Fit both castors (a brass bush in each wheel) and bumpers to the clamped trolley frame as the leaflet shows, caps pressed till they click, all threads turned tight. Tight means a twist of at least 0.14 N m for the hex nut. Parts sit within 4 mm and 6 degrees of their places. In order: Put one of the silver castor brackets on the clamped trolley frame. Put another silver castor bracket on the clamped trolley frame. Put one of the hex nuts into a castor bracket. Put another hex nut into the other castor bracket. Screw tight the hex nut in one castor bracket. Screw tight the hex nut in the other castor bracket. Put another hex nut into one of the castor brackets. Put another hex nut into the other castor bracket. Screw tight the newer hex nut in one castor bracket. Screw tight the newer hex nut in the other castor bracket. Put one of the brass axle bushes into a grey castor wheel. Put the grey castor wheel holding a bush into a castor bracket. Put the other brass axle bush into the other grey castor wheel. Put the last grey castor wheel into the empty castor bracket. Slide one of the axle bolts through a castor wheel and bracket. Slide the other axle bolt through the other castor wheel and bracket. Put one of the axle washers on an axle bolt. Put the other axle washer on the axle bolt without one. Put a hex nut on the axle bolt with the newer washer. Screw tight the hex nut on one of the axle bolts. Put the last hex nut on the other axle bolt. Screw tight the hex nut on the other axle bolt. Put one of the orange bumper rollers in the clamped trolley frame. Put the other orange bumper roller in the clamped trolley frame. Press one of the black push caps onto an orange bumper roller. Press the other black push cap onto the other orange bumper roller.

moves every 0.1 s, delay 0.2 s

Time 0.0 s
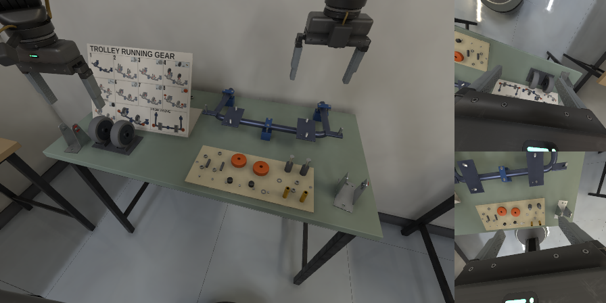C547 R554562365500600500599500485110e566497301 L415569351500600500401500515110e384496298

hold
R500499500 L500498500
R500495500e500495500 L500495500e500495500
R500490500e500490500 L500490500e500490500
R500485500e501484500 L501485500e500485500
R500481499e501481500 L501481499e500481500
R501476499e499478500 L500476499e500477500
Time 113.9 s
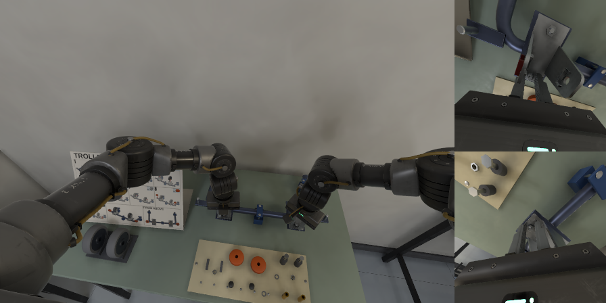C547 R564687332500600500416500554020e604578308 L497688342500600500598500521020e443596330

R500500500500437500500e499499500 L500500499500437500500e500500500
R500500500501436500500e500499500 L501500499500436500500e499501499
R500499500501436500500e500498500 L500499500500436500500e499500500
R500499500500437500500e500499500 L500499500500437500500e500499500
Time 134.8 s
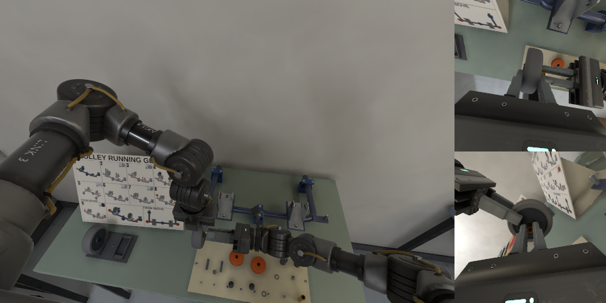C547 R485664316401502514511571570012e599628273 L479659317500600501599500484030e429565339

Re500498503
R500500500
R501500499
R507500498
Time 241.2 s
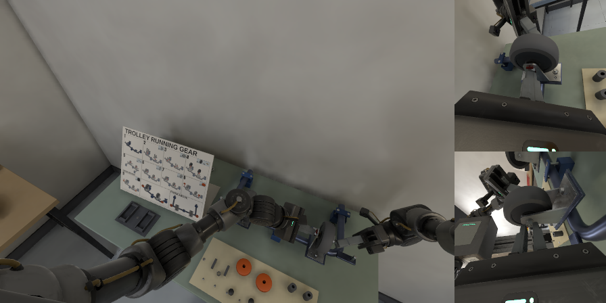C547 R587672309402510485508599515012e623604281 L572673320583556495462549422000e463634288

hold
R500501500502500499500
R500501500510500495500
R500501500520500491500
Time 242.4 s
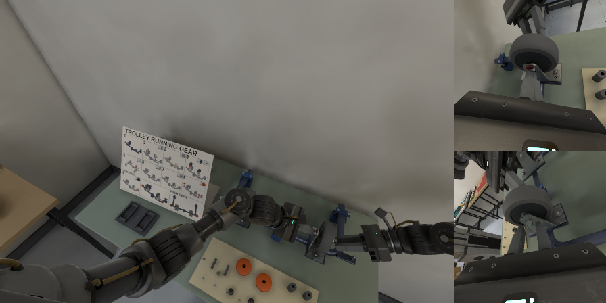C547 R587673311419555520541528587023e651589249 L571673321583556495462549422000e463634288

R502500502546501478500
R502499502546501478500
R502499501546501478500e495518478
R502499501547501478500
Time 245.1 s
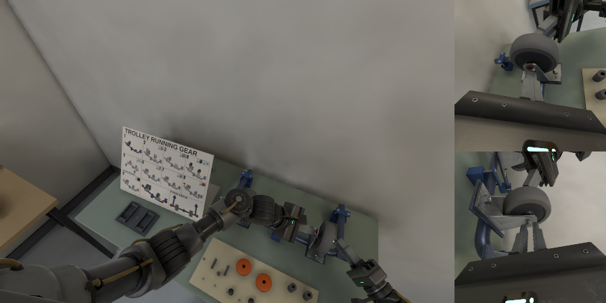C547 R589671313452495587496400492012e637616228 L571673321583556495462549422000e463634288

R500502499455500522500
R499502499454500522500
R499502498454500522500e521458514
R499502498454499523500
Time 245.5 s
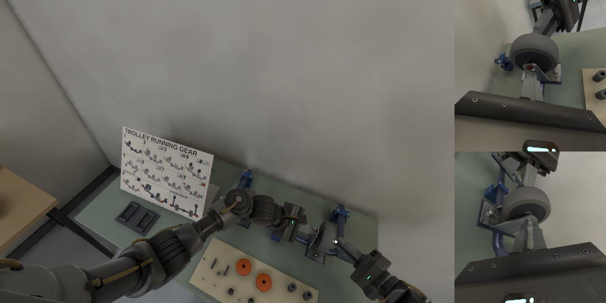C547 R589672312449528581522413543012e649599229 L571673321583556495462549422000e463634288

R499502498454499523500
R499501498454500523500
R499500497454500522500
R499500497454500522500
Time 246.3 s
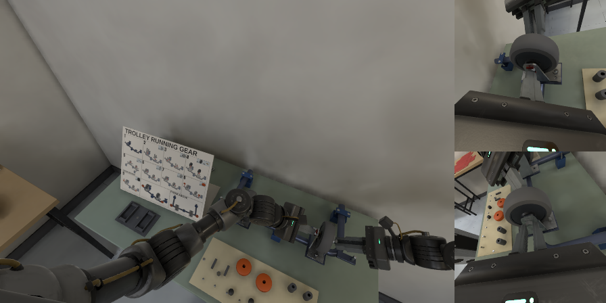C547 R588673310419554520542531586012e650590251 L572673320583556495462549422000e463634288

R499499497454500522500e458517564
R499498498455500522500
R500498499462500518500
R500498500471500514500
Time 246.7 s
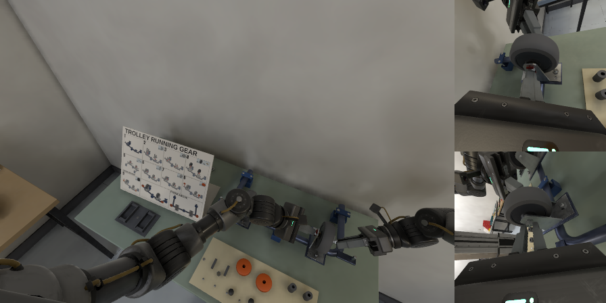C547 R587672309405530493523585548012e634597274 L571673320583556495462549422000e463634288

R500499500484500508500
R500500499494500504511
hold
hold
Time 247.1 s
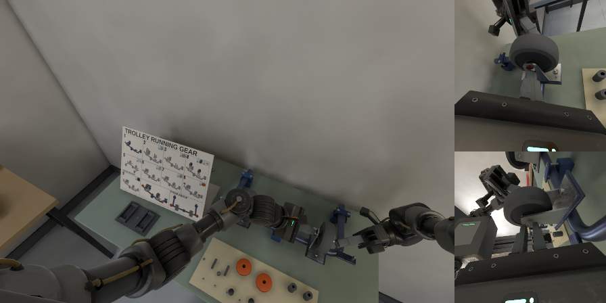C547 R587672309402510485508598516012e623604282 L572673320583556495462549422000e463634288

hold
R500500500502500499500
R500501500509500495500
R500501500519501490500
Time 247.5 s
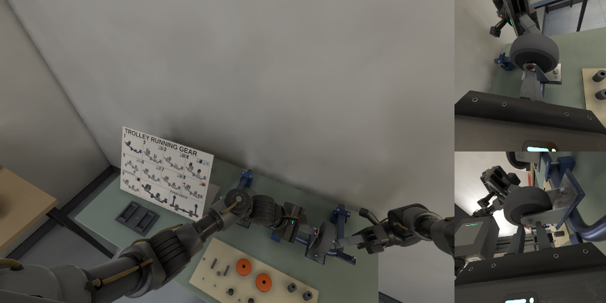C547 R587672309402510485507598516023e623604282 L571673321583556495462549422000e463634288

R501502499531500485500
R502503499540499481500
R503502500545499478500e550481434
R504501503547500476500
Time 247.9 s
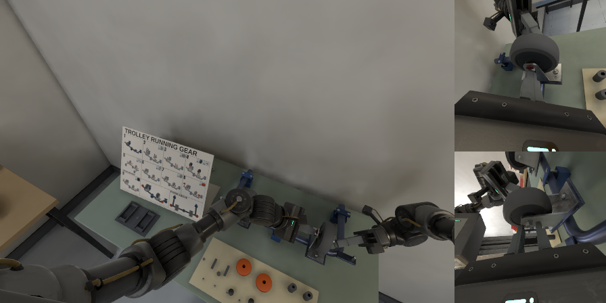C547 R587673309404528491521588544023e637597271 L571673320583556495462549422000e463634288

R503499504547501477500
R502499504547501477500
R502499503547501478500
R502499503547501478500
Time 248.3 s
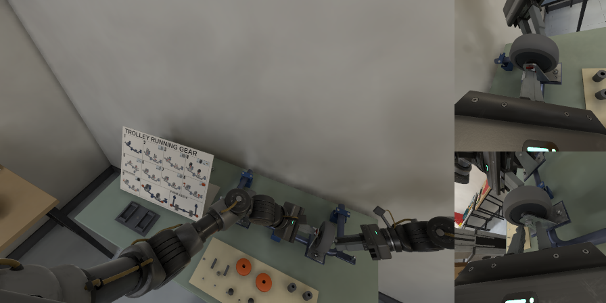C547 R587673310417554516540537584023e650591248 L571673321583556495462549422000e463634289

R502499502547501478500
R502499502546501478500e501507472
R502499502546501478500
R502498502547501478500
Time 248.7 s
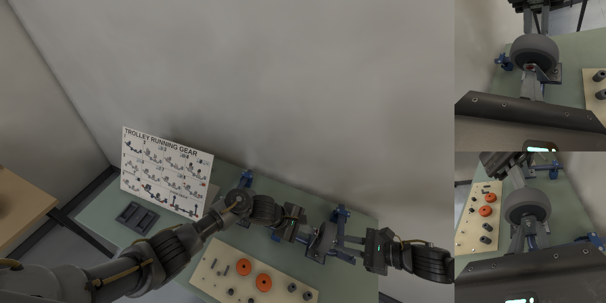C547 R588673312434555552541468586023e653590233 L571673321583556495462549422000e463634288

R501499501547501478500
R502499500547501478500
R501498500547501478500
R501497499546501478500
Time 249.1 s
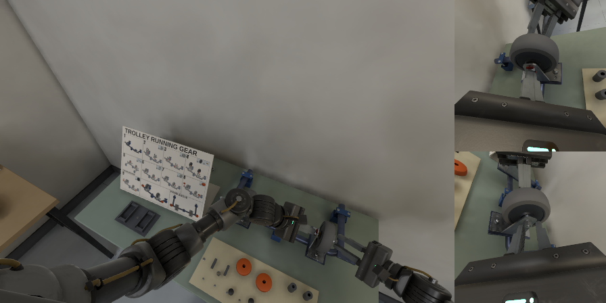C547 R589672313447531579523415548023e648602227 L571673321583556495462549422000e463634288

R500498498539501481500
R500498498531501485500e470535503
R499499499518501492500
hold
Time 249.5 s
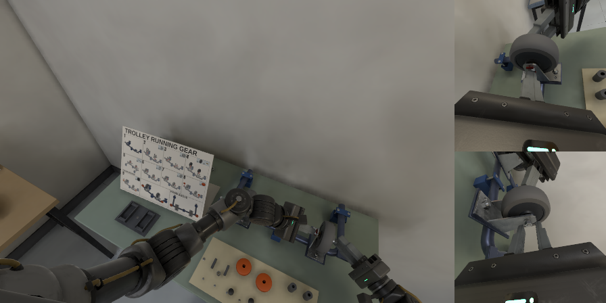C547 R589671313451497587497400495023e636618226 L571673321583556495462549422000e463634288

hold
R501500499500500500500
hold
hold
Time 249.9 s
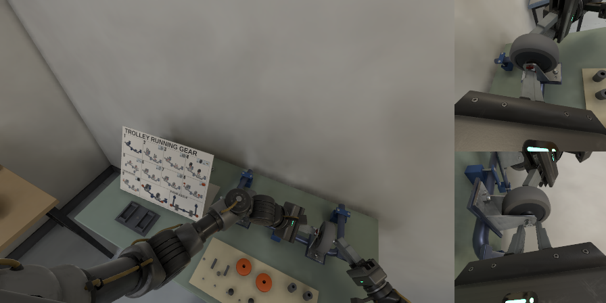C547 R589671313452490587492402484023e633621226 L571673321583556495462549422000e463634288

hold
hold
hold
hold
R500500500500500500477
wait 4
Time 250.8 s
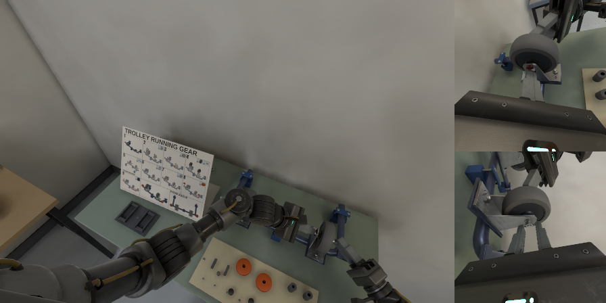C547 R589671313451490587492402484013e634620226 L571673321583556495462549422000e463634288

hold
R500500499499500501500
R500501500491500505500
R500501501480500510500
R499502501468500516500
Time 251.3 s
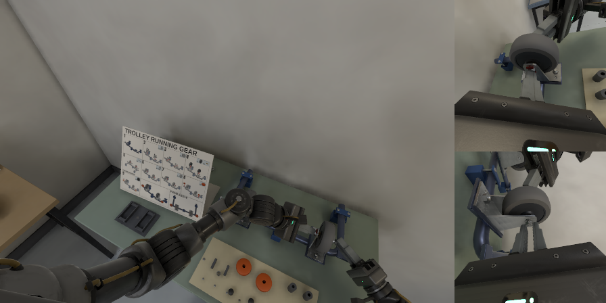C547 R589671313452492587495401488012e634619226 L571673321583556495462549422000e463634288

R499503500459500520500
R499503499455499522500
R498502499454499522500
R498502498455499522500
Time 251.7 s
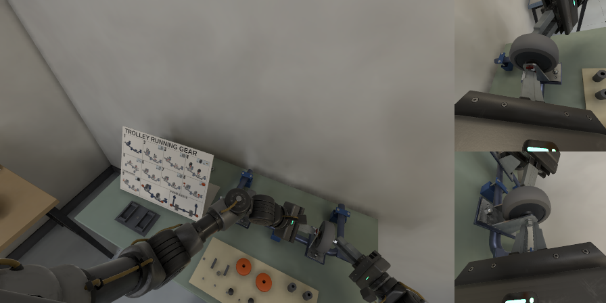C547 R589672313450523583519409537012e646604227 L571673321583556495462549422000e463634289

R498501498454499522500
R498501498455499523500
R498501498454499523500e504483528
R498500498454500523500
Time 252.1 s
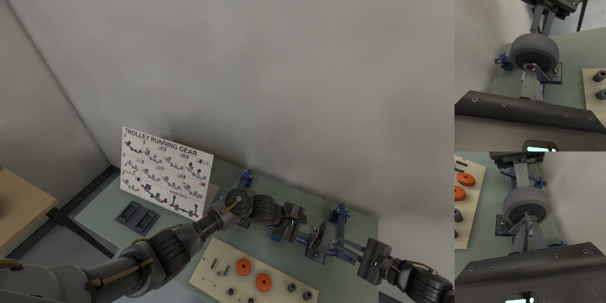C547 R588673312438551559540456580012e653591232 L571673321583556495462549422000e463634288

R498500498454499522500
R498500498454499522500
R498499498454499523500
R498499497454500523500
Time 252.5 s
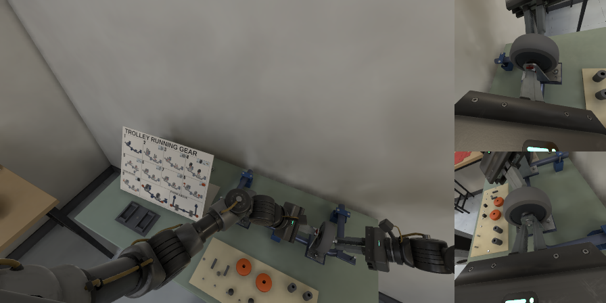C547 R588673311421556524543523588012e651590245 L571673321583556495462549422000e463634288

R498499497454500523500
R498499497455500523500e455517570
R499498499456500522500e446518568
R499498501463500517500
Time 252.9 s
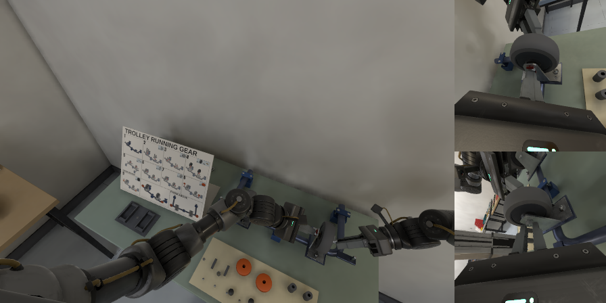C547 R587673309406534495526580554012e638596268 L571673320583556495462549422000e463634288

R500498501471500513500
R500499501483500508500
R500500500493500505511
hold
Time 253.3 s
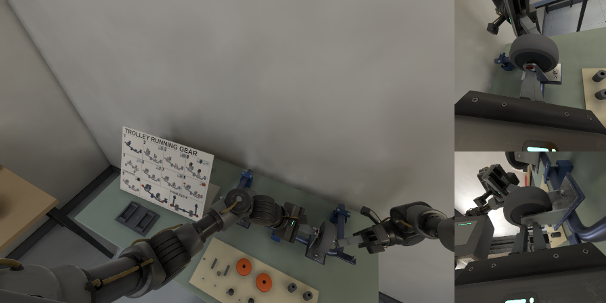C547 R587672310402511485509598516012e623604282 L572673321583556495462549422000e463634288

hold
hold
R500500500502500499500
R500501500509500495500
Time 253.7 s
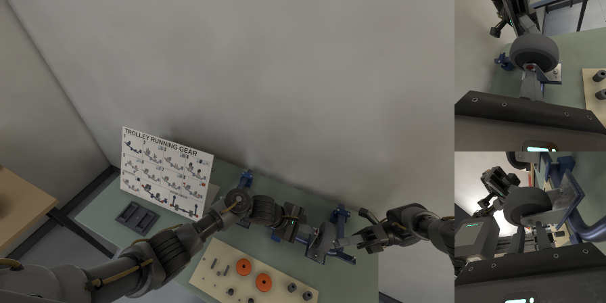C547 R587672310402509485507599515023e621605283 L571673321583556495462549422000e463634288

R500501500518501491500
R500502499530500486500e545476467
R501503499539499481500
R503502501546499477500
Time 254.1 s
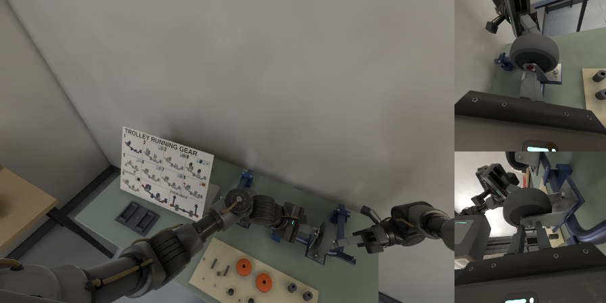C547 R586672309403522489517592536023e631599277 L572673320583556495462549422000e463634288

R504500502547500476500
R503500503547501477500
R502500504546501478500
R502499504546501478500
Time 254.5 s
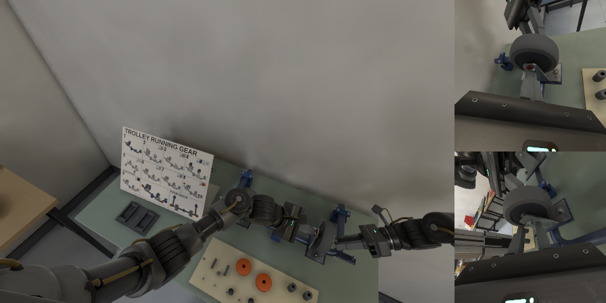C547 R587673310415551512538545580023e648593253 L571673321583556495462549422000e463634289

R502499503546501478500e512491459
R502499502546501478500
R502499502546501478500
R502499502547501478500
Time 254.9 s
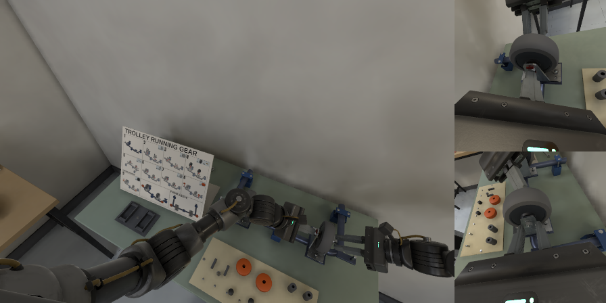C547 R588673312432556546542479588023e653589236 L571673321583556495462549422000e463634288

R501498501547501478500
R501498500547501478500
R501498500546501478500
R501499500547501478500e472546493
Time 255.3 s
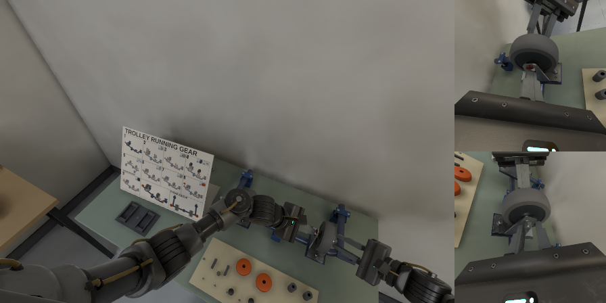C547 R588672313446536576527422556023e650598228 L571673321583556495462549422000e463634288

R500498500546501478500
R499498499540500481500
R499498498532500485500
R500499498519501492500
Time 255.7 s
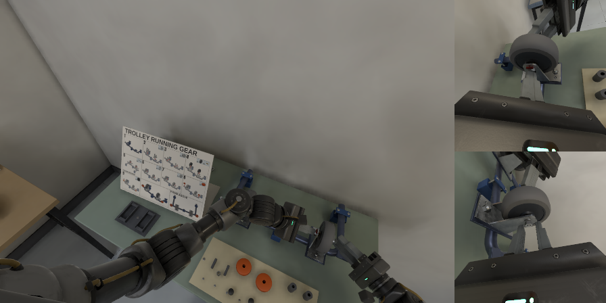C547 R589671313451501587500400501023e639615226 L571673321583556495462549422000e463634288

R499500498508501497500
R500500500
hold
R500500500500500500500
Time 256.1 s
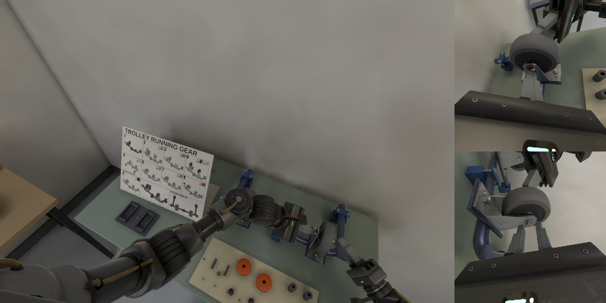C547 R589671313452490587493401485023e633621226 L571673321583556495462549422000e463634288

hold
hold
R501500500500500500477
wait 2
R500500499
hold
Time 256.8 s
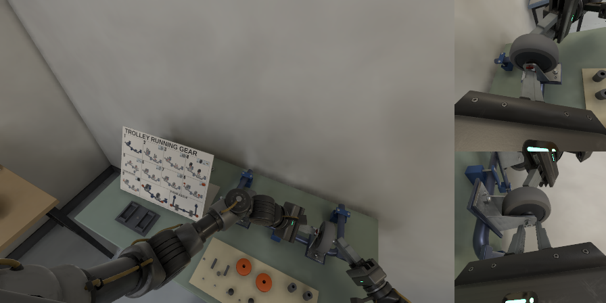C547 R589671313452490587492401485012e633621226 L571673321583556495462549422000e463634288

hold
R500500500496500502500
R500501500487500506500
R500502500476499512500
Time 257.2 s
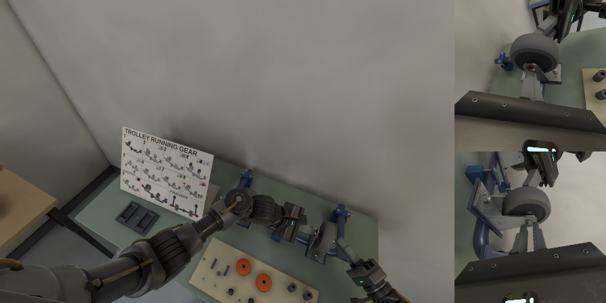C547 R589671313452491587493401486012e634620225 L571673321583556495462549422000e463634288

R500503500465499518500
R499503499458500521500
R499502498454500522500
R499502498454499522500e526455513
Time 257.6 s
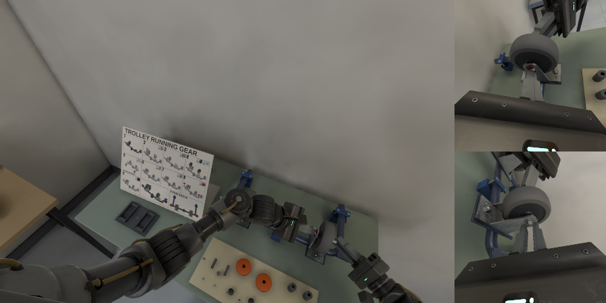C547 R588672313451517585515405528012e644607226 L571673321583556495462549422000e463634288

R499502498455499522500
R499502498455499522500
R498501497454499522500
R499501497454499522500
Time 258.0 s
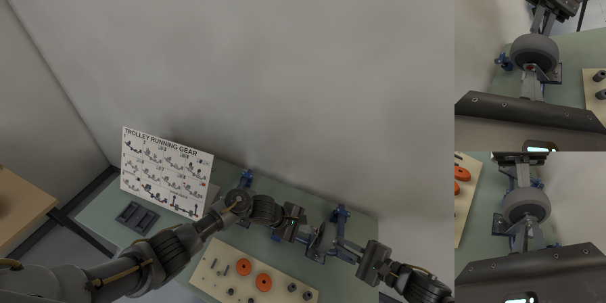C547 R588673312440548564538446575012e652592231 L571673321583556495462549422000e463634288

R499500497454500523500
R499500497453500523500
R499500497454500522500e486507546
R499499497454500522500
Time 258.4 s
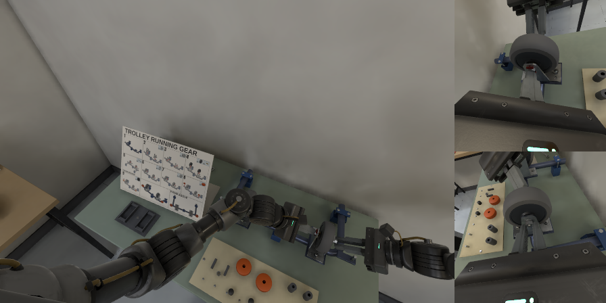C547 R588673311423557530544513589012e652590242 L571673320583556495462549422000e463634288

R499499497454500523500
R499499497455500523500
R499499498455500522500e450518571
R500498500459500520500e447518561
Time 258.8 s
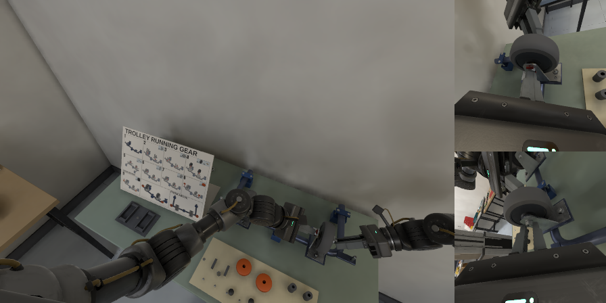C547 R587673309408539498530573561012e641596264 L572673320583556495462549422000e463634288

R500498501466500516500
R500498500476500512500
R500499499487500507500
R500500499496500503511
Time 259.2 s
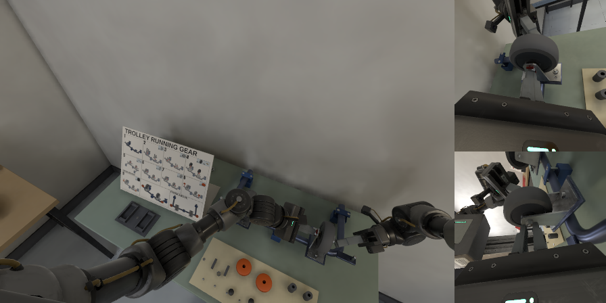C547 R587672310402513486510598519012e624603282 L572673320583556495462549422000e463634288

hold
hold
hold
R500501500504500498500
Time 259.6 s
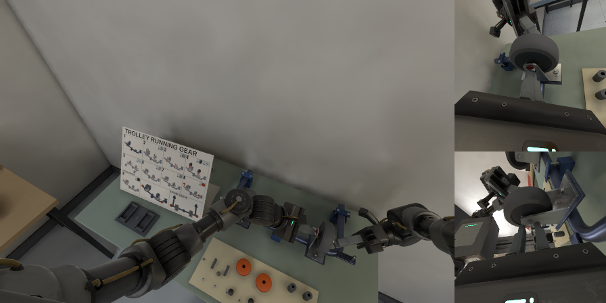C547 R587672310402510485508598516023e622604282 L571673321583556495462549422000e463634288

R500502500512500494500
R500502500523500489500
R500502499534500484500
R502502499542500480500
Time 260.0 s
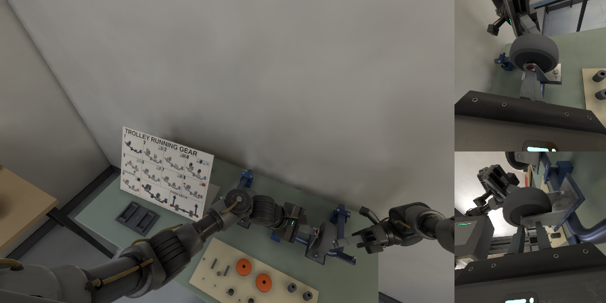C547 R587673310403519488515594530023e628600279 L572673320583556495462549422000e463634288

R504501501546500477500
R505500503547500476500e541482433
R503500504547501477500
R502500504547501478500
